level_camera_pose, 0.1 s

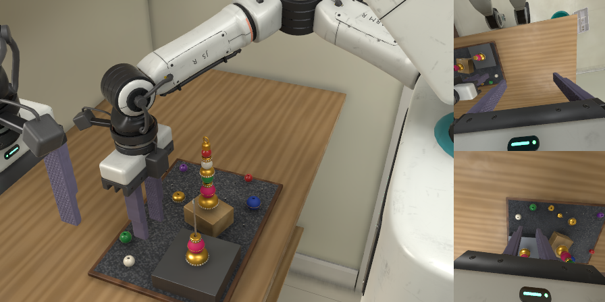R -137 605 601, 1 100 -1, 44 0 90, 36. L -222 425 373, 0 100 0, -39 0 -92, 128. Base. Camera 692, 0 60 80, 100 1 0
R466651400501600499544500590036 L444606343500600500461500408128 B500500500

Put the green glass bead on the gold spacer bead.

R457655405500600500544500590036
